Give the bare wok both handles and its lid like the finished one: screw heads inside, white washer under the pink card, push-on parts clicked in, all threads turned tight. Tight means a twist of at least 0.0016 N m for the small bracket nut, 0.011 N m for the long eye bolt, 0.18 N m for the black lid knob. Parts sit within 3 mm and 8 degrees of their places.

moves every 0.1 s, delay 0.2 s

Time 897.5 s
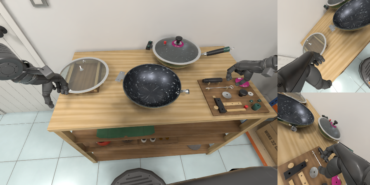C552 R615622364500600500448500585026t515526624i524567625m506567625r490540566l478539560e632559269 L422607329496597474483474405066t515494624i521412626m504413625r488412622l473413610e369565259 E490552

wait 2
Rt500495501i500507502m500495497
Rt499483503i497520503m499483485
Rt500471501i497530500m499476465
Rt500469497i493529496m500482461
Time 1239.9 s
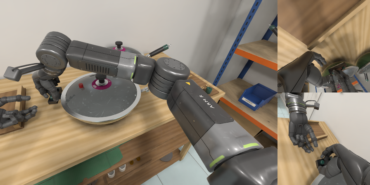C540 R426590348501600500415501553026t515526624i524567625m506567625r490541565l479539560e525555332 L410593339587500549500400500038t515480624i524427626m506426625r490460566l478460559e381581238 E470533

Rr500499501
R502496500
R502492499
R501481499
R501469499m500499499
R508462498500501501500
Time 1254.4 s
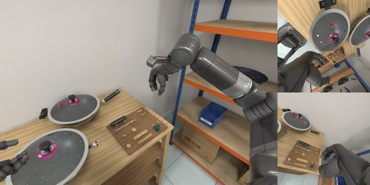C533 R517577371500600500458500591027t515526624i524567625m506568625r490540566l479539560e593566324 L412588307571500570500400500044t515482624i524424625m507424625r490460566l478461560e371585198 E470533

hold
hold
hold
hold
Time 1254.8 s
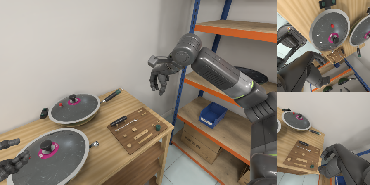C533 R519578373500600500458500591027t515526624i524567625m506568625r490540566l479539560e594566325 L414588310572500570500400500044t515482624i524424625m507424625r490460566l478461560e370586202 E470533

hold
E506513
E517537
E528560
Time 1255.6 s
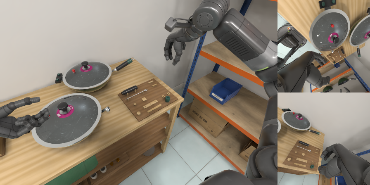C545 R535574373500600500467500595027t515526624i524567625m506568625r490540566l479539560e605563318 L424585321578500562500400500044t515482624i524424625m507424625r490460566l478461560e370582218 E476546

hold
hold
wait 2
R494508505499499501500t500498500i500502500m500502500
R487518512498497503500t500492500i500508500m500508500
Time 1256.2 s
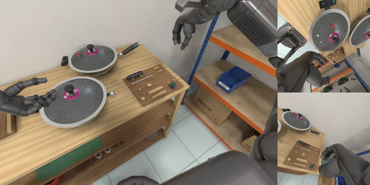C551 R540569365500600500472500596027t515526624i524567625m506568625r490540566l479539560e607558306 L426579318581500558500400500044t515482624i524424625m507424625r490460566l478461560e367577218 E478550

R478529520496495505500m500507500
R472536526496495505500
R468541528496495505500
R468541528497495504500
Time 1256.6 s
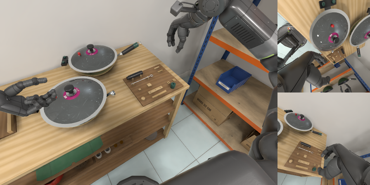C551 R535576370496600497469502595039t515520624i524574625m506574626r490540566l479539560e604561309 L426579318581500558500400500044t515482624i524424625m507424625r490460566l478461560e367577218 E478550

R469541527499495503500
R468542527500495502500
R468541527501496500500
R468541527502496499500
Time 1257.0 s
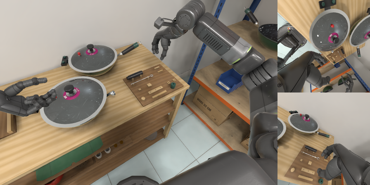C551 R522593382491599491461505592042t515519624i524575625m506575626r490540566l479539560e593570315 L426579318581500558500400500044t515482624i524424625m507424625r490460566l478461560e367577218 E478550

R468541527503496498500
R468540527504496497500
R467540527505496496500
R469539525506496496500
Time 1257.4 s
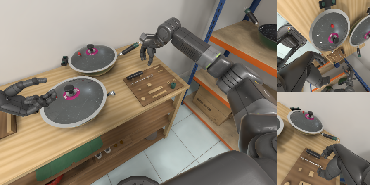C551 R509611393492599491456504590042t515518624i524575625m506575626r490540566l479539560e577577320 L426579318581500558500400500044t515482624i524424625m507424625r490460566l478461560e367577218 E478550

R475538520506497496500e462506505
R483535514505497497500
R492527508
R498519503502500499500
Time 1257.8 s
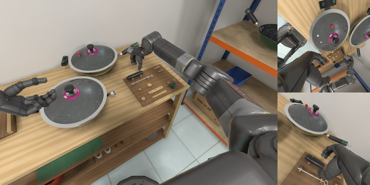C551 R496629404498600497451502587042t515518624i524575625m506575626r490540566l479539560e559581324 L426579318581500558500400500044t515482624i524424625m507424625r490460566l478461560e368577218 E478550

R501509500
hold
hold
hold
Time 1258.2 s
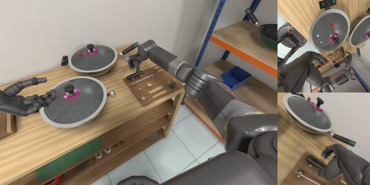C551 R494637406501600500450501586042t515518624i524575625m506575626r490540566l479539560e554583324 L426579318581500558500400500044t515482624i524424625m507424625r490460566l478461560e368576217 E478550

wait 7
R502499500
hold
hold
hold
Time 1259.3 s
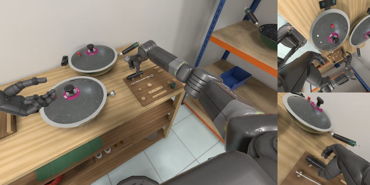C551 R494638407500600500450500586042t515518624i524575625m506575626r490540566l479539560e554583324 L426579318581500558500400500044t515482624i524424625m507424625r490460566l478461560e368577218 E478550

R501504499
R501509499
R501514499
R500515500
R500514499
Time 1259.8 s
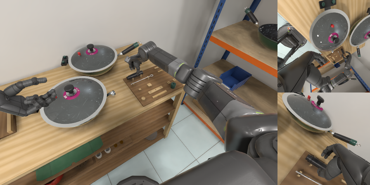C551 R495640407500600500450500587042t515518624i524575625m506575626r490540566l479539560e553584323 L426579318581500558500400500044t515482624i524424625m507424625r490460566l478461560e368577218 E478550

R500511499
R501508499
R501505499
R501502499
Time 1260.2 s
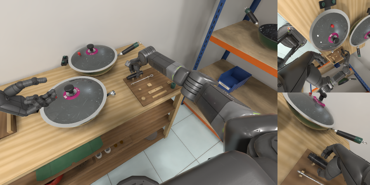C551 R495646407500600500450500586042t515518624i524575625m506575626r490540566l479539560e551585322 L426579318581500558500400500044t515482624i524424625m507424625r490460566l478461560e368577218 E478550

R501500499500500501500
hold
hold
Rt500503500i500498500m500497500
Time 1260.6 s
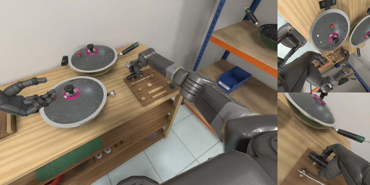C551 R495648407500600500450500586042t515518624i524575625m506575626r490540566l479539560e551586322 L426579318581500558500400500044t515482624i524424625m507424625r490460566l478461560e368577218 E478550

Rt500505500i500495500m500495500
Rm500495500
Rt500504500i500495500m500494500
Rt500503500i500495500m500494500
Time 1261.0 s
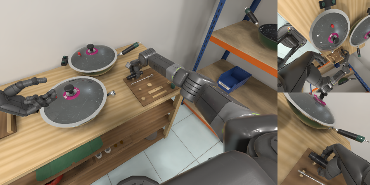C551 R495648407500600500450500586034t515523624i524571625m506571626r490540566l479539560e551586322 L426579318581500558500400500044t515482624i524424625m507424625r490460566l478461560e368577218 E478550

Rt500503500i500495500m500494500
Rt500503500i500495500m500499499
Rt500499500i500499500m500498499
Rt500509498i499495499m500493498r500500499l500501499
Rt502520494i498490497m499488496r500500497l501500497
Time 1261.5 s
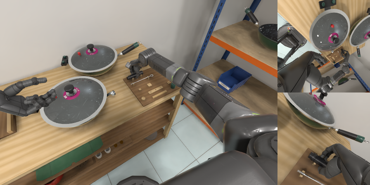C551 R495647407500600500450500586027t515525624i524567626m506567626r490540566l479539560e551586322 L426579318581500558500400500044t515482624i524424625m507424625r490460566l478461560e368576218 E478550

Rt503527491i498486496m499485494l501500497
Rr500500497l501500497
Rt503526491i498486495m499484493r500500497l501500497
Rr500500497
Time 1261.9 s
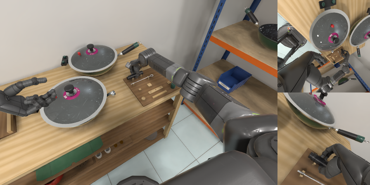C551 R495648407500600500450500586024t515527624i524566625m506566626r490540563l479539557e551586322 L426579318581500558500400500044t515482624i524424625m507424625r490460566l478461560e368576217 E478550

Rr500500497l500500498
hold
Rm500485494r500501497l500501498
R501498499
R501496499
